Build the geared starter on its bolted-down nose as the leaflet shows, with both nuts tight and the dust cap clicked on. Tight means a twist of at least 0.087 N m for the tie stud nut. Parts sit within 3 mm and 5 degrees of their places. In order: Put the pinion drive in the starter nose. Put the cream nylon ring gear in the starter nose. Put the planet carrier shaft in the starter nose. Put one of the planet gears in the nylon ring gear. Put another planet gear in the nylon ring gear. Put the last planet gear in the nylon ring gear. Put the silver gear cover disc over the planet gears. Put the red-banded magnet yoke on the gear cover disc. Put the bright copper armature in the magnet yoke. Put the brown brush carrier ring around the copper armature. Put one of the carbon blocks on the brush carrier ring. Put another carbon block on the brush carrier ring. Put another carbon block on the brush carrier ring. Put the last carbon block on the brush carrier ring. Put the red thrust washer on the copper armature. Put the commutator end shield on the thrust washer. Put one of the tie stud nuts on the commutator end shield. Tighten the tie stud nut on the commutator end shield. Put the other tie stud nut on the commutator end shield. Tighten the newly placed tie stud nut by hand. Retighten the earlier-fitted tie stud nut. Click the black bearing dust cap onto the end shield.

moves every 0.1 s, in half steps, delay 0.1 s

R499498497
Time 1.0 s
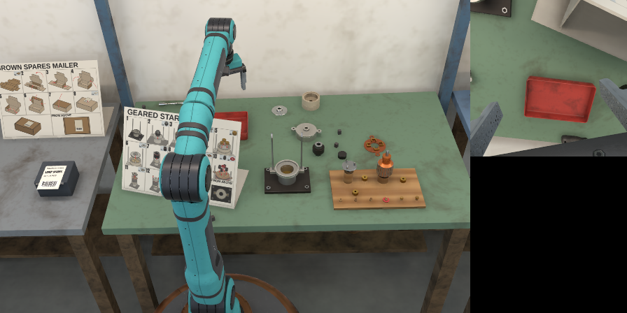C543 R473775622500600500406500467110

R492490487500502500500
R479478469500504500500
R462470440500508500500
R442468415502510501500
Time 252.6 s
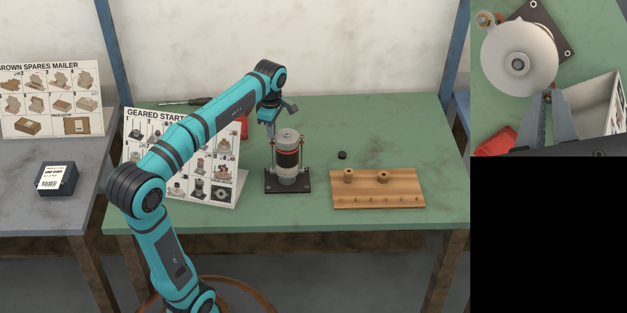C543 R509793586500600499441500420009

R499496496501638499500
R498496496500640500500
R499496497500640500500
R499496498500640500500
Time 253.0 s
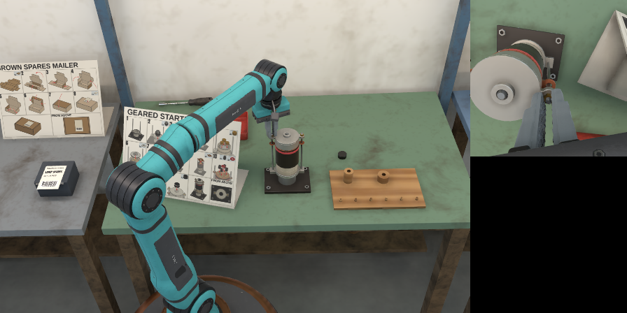C543 R509793586500600500401500487009

R498496496500640500500
R497496496500640500500
R499496496500640500500
R498496497500640500500
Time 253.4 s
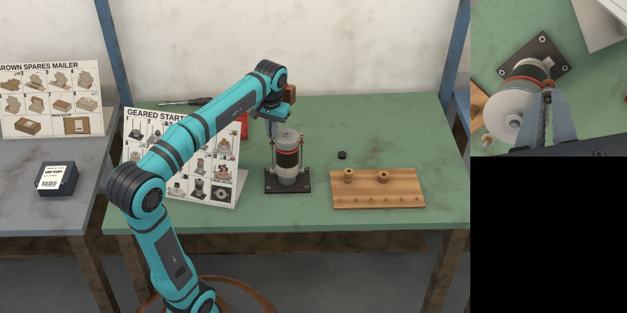C543 R509793586500600500416500554009

R497496497500640500500
R498496496498640499500
R497496497498638499500
R498496498498638500500
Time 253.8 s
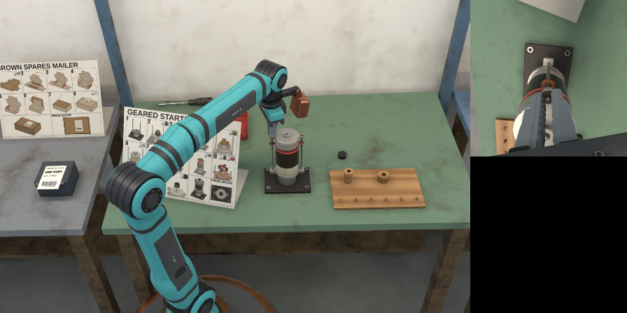C543 R509793586500600500481500598009

R498496496500640500500
R497496496500640500500
R498496496500640500500
R498496497500640500500
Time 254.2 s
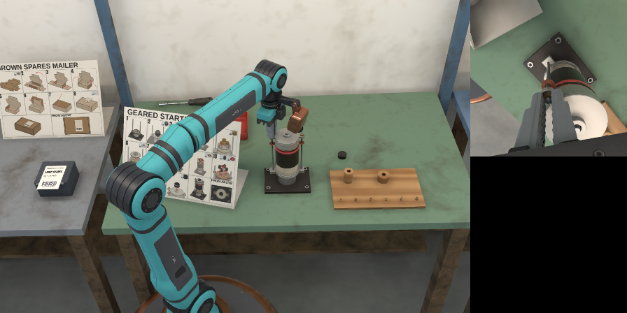C543 R509793586500600500557500582009

R497496497500640500500
R498496496500640500500
R499496497499640502500
R498496498500632502500
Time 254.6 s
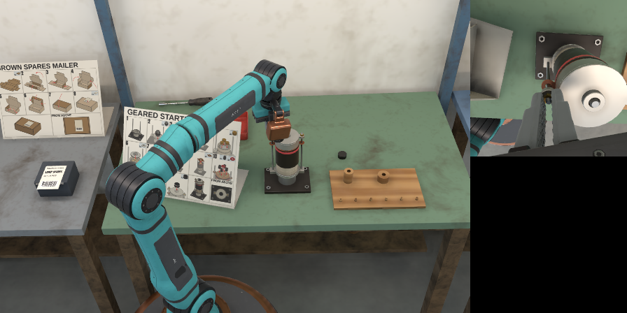C543 R509793586501600500599499515009

R498496498500594502500
R498496499500552500500
hold
hold
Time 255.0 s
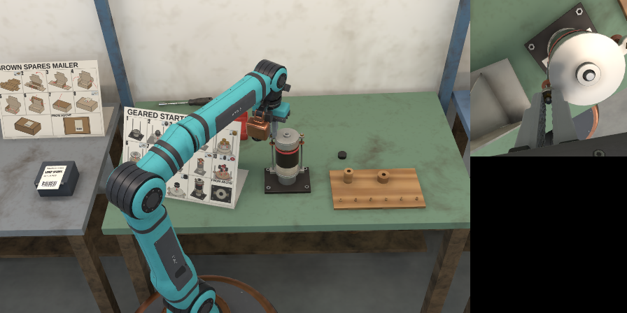C543 R509793586500600500590500457009

hold
hold
R498496496500498500510
R498496496501498502508
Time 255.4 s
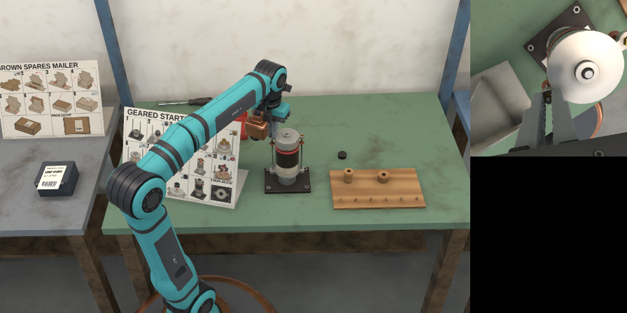C543 R509793586500600499589500455013

hold
hold
R499498498502500499500
hold
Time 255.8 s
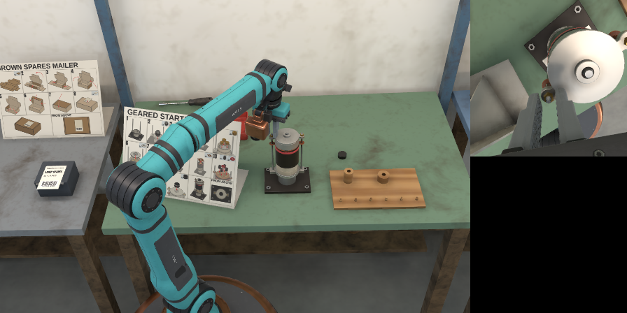C543 R509793586499600500589500455017

R499498498500476500500
R499500498500434500500
R499500498500394500500
R499498498500372500500
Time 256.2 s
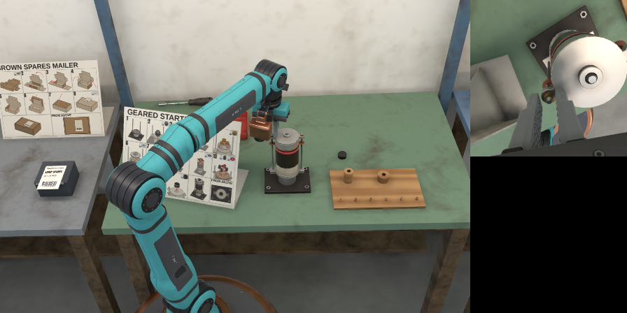C543 R509793586500600500599500483017

R499498496500364500500
R500498498500360500500
R498498498500360498500
R499498497501360498500
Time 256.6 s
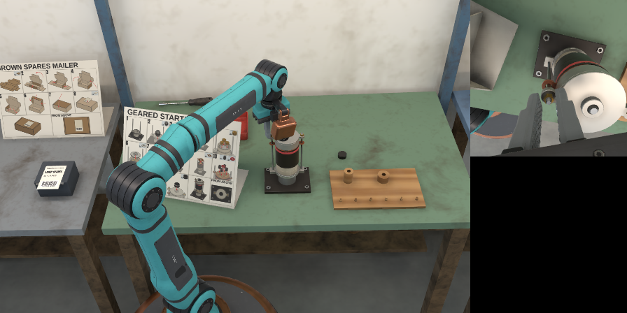C543 R509793586499600499587501550017

R498496496501360498500
R499496496500360500500
R499498498500360500500
R499498498500360500500
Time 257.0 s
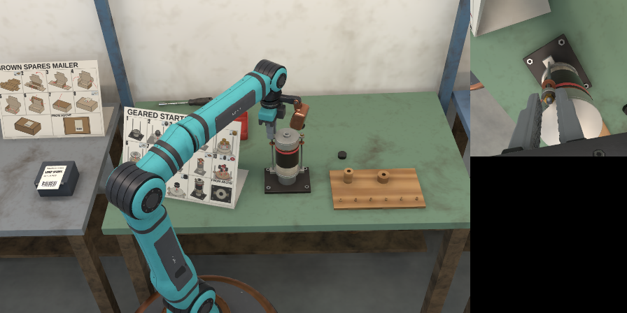C543 R509793586500600500524500597017

R500498498500360500500
R498498496502360500500
R499498498502360501500
R499498497502360501500
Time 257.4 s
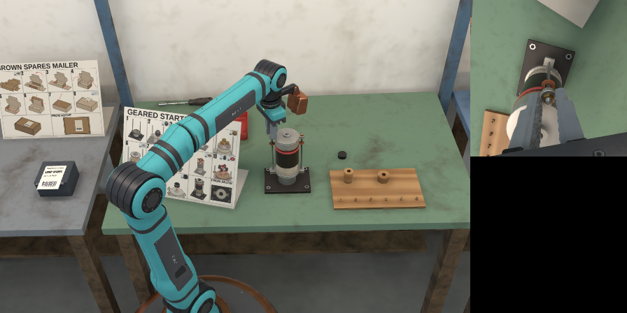C543 R509793586500600500447500585017

R500498497500360500500
R500498497500360500500
R499498498500360500500
R499496498500360500500
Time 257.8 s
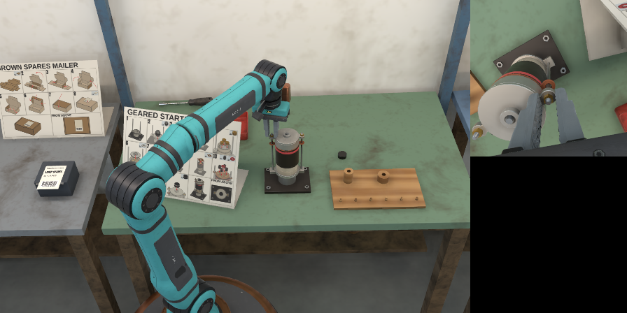C543 R509793586500600500402500520017

R500496498500360500500
R498498496500360500500
R499498497500362500500
R499498497499362502500
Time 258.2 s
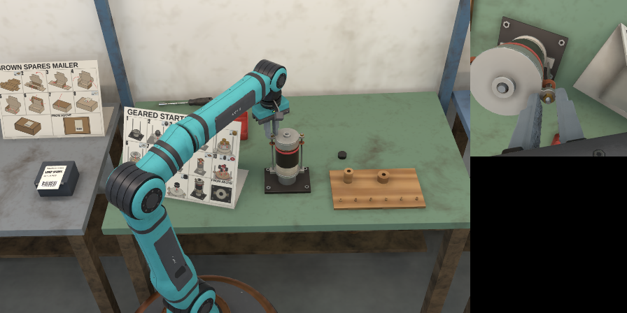C543 R509793586500600500424500435017

R500498497499360502500
R500498497500360500500
R499498498500384500500
R499498498500428500500
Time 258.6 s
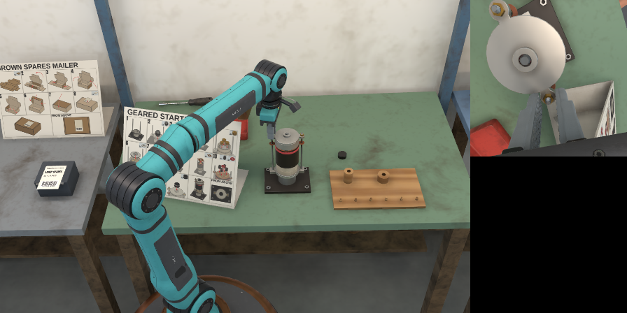C543 R509793586500600500491500400017

R498498498500466500500
hold
hold
hold
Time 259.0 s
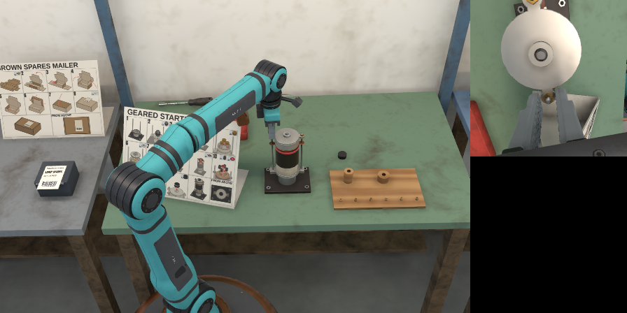C543 R509793586500600500506500400017

R500498498500500500483
hold
hold
hold
